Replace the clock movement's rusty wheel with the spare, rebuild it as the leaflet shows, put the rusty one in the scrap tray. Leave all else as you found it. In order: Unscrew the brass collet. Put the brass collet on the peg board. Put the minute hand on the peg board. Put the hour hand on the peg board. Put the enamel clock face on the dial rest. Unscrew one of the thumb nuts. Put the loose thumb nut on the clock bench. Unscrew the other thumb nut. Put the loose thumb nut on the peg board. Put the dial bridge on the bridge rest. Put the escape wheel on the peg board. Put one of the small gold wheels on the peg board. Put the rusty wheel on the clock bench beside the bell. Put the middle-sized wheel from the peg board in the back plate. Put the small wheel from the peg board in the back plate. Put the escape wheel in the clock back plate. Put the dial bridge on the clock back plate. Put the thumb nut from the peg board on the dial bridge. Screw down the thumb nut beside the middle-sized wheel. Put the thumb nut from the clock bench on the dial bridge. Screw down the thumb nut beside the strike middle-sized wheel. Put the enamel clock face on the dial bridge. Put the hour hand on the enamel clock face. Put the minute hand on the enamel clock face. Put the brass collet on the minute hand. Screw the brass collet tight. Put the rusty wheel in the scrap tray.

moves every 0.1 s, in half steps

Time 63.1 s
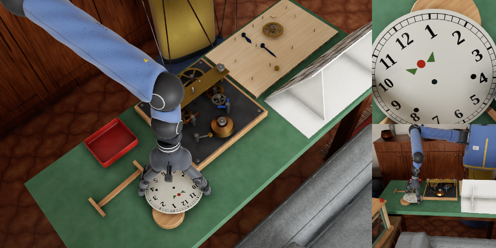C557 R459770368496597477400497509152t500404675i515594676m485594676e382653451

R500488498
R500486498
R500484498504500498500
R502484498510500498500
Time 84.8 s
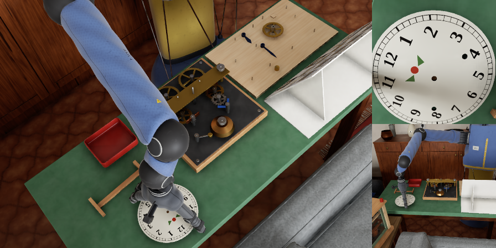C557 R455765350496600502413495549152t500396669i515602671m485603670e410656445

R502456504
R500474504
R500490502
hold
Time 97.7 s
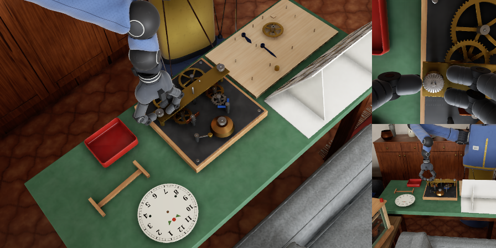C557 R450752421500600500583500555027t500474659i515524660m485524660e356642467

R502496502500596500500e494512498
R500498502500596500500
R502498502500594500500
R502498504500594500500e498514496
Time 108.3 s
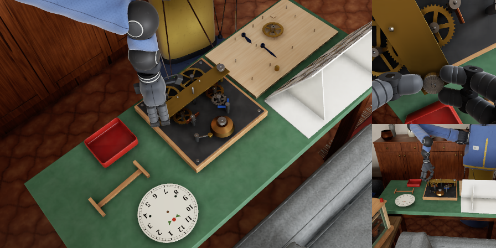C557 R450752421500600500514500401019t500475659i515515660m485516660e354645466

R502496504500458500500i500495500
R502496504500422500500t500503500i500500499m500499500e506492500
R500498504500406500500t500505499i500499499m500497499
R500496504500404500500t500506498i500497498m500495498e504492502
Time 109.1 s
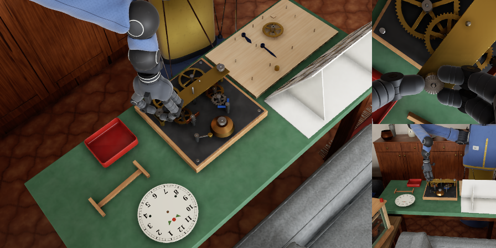C557 R450752422500600500598500481014t500477658i515513660m485515660e356641467

R502496500500404500500
R502496500500404500500m500495498e504490502
R502496500500406500500
R502496500500410500500
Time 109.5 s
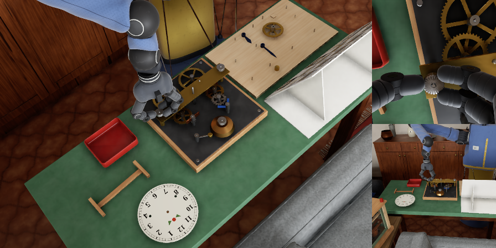C557 R450752422500600500586500552014t500477658i515513660m485515660e357638468

R502496500500412500500
R502496500500410500500
R504496500500406500500
R504496500500406500500e504494500
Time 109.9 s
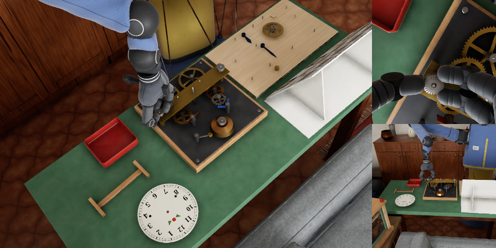C557 R450752422500600500541500591014t500477658i515513660m485515660e357637468

R504496500500406500500
R504496502498404500500e504488504
R504496502500404500500
R504496502500404500500e506488502
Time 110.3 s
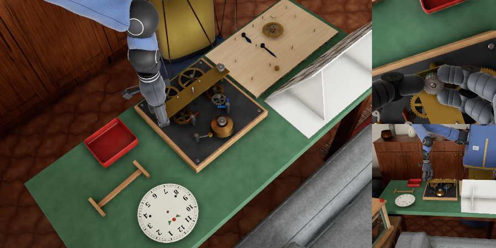C557 R450752422500600500469500595014t500477658i515513660m485515660e358634469

R504496502500404500500
R504496502500406500500e506488502
R504496502500406500500
R504496502500404500500e504486504
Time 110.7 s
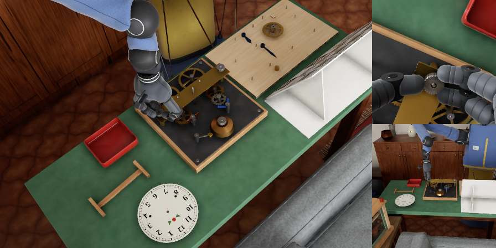C557 R450752421500600500409500542014t500478658i515513660m485515660e359631470

R502496502500404498500
R502496504500404500500e506486504
R502496504500406500500
R502496504500406500500e508486504
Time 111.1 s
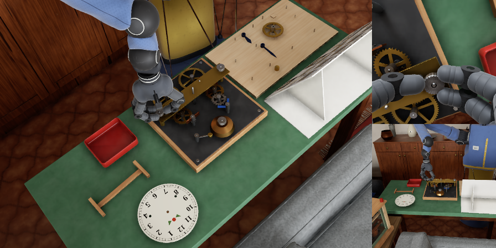C557 R450752421500600500405500470014t500478658i515513660m485515660e361627471

R502496504500404500500
R502496504500404500500e510484504
R502496502500412500500
R500496502500446500500
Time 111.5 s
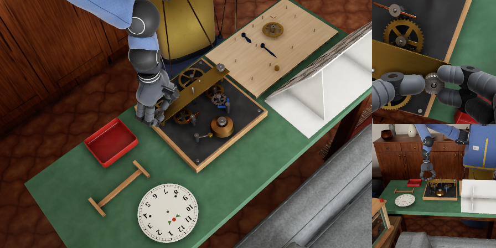C557 R450752421500600500448500415014t500478658i515513660m485515660e364623473

R500498504500482500500
Ri500496499
R500496502
Rt500504499i500497499m500496498
R500498504500504500500t500502499i500499499m500499499
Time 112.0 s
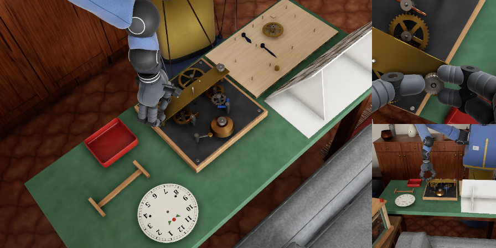C557 R450752421500600500455500411014t500477658i515513660m485515660e364623473

R500498504500506500500t500499500i500501500m500501500e488518493
R500496504500508500500t500498500i500502500m500502500
R500496502500516500500t500496500i500503500m500503500
R502496504498546500500t500496500i500504500m500504500
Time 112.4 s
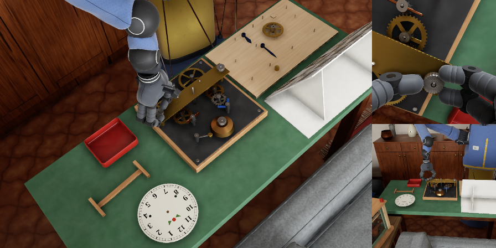C557 R450752421500600501448500414019t500475659i515515660m485517660e362625472

R502496504498578500500t500495500i500510500m500507500
R500498502500594500500t500499500i500511499e488522493
R502498502500596500500t500502500i500508500
R502498502500596500500i500502500
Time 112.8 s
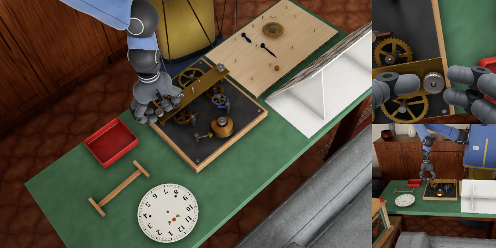C557 R450752422500600500410500456029t500472659i515524660m485523660e360629471

R502496502500596500500i500499500e492520494
R502498502500594500500i500498500
R502496504498594500500e494518494
R500498504498596502500
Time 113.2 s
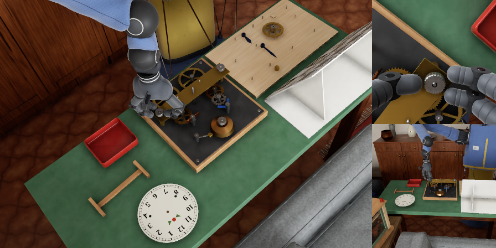C557 R450752422500600500407500536027t500474659i515524660m485524660e358632470

R502496502500596500500e496518494
R502498502500596500500
R500498502500596500500e494518494
R502496502500594500500
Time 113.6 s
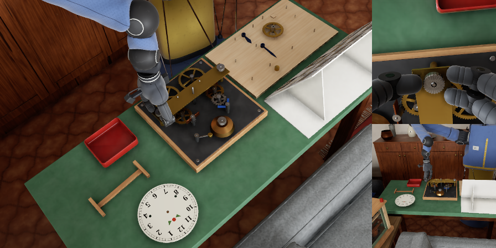C557 R450752422500600500448500585027t500474659i515524660m485524660e357636469

R502496502500594500500
R502498504500596502500e496516494
R502498502500594500500
R502496502500592500500e496514496
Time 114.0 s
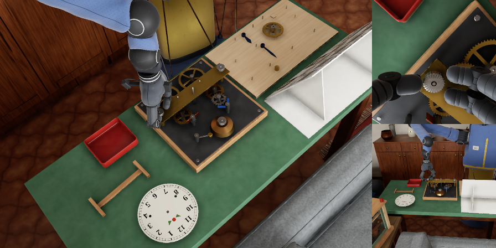C557 R450752421500600500527500596027t500474659i515524660m485524660e356639468

R500496504500592500500
R502496504500594502500e498514494
R502498502500596500500
R502496502500596500500e496514496
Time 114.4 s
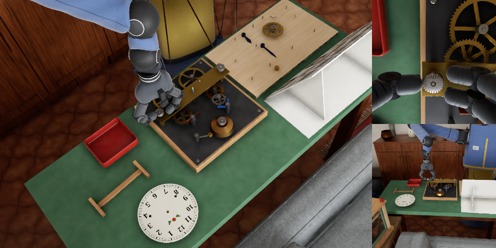C557 R450752422500600500579500561027t500474659i515524660m485524660e355642467

R500498504500594500500
R502498502500594500500e498512496
R502498502500596500500
R502496502500596500500
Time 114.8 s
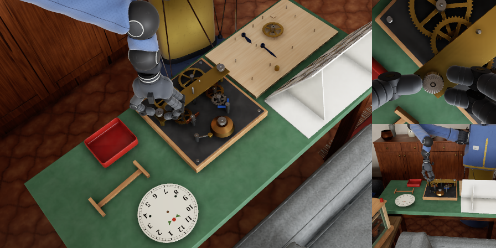C557 R450752421500600500600500493027t500474659i515524660m485524660e355644467

R500498504500594502500e496514496
R500498504500594502500
R502496502500594500500e496512498
R502496502500592500500
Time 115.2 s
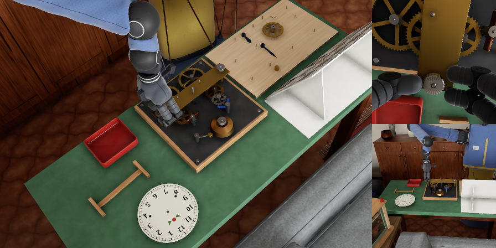C557 R450752422500600501562501422027t500474659i515524660m485524660e354646466

R502496502498590500500e496512498
R500498502498586500500
R500498504500556500500
R502498504500520500500
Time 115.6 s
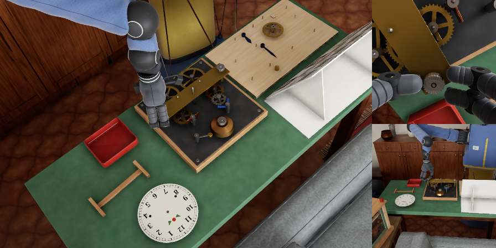C557 R450752422500600500508500400027t500474659i515524660m485524660e354648466

hold
hold
R502496502500496500500t500503500i500497500m500496500e502492502
R500496502t500505500i500495500m500495500e504484504
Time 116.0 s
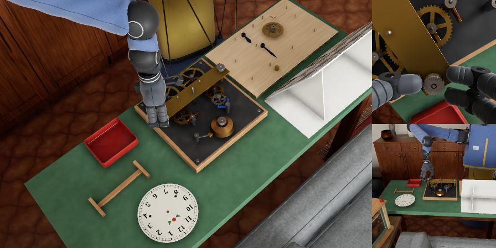C557 R450752422500600500508500400026t500475659i515524660m485524660e354647466

R500496502500496500500m500495500e504484504
R500496502500494500500t500499500i500495500m500494500e504486504
R500496502500494500500i500495500m500495499e502492502
R500496502500494500500i500495500m500494499
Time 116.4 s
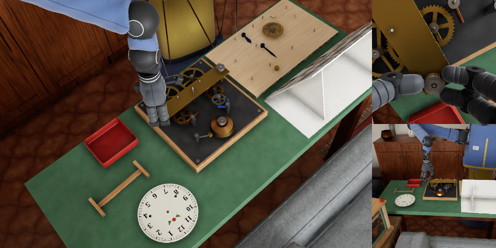C557 R450752422500600501512501401019t500476659i515518660m485517661e355644467

R500498502500494500500i500495500m500500499
R502498502500488500500i500495500m500501500
R502496504500456500500t500502500i500500499m500499500
R502496504500422500500t500505498i500499499m500497499e502494502
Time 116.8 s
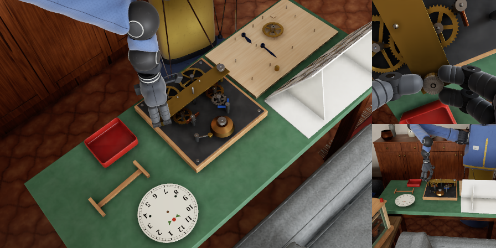C557 R450752421500600501529501404018t500475659i515514661m485517660e355643467

R500496504500408500500t500506497i500498498m500495498
R502496502498406500500t500506497i500496498m500495498e502492502
R502496502500404500500
R502496502500404500500t500506498i500495498m500495498e504490502
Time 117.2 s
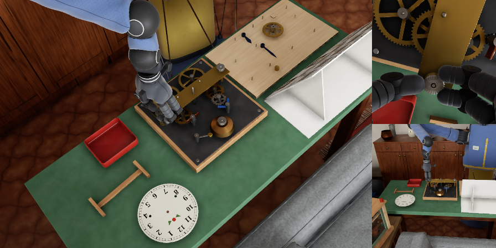C557 R450752422500600500585500447015t500477658i515514659m485515660e356641467

R502496502500406500500
R502496502500406500500e504490502
R500496502500406500500
R502496502500408500500e504490502
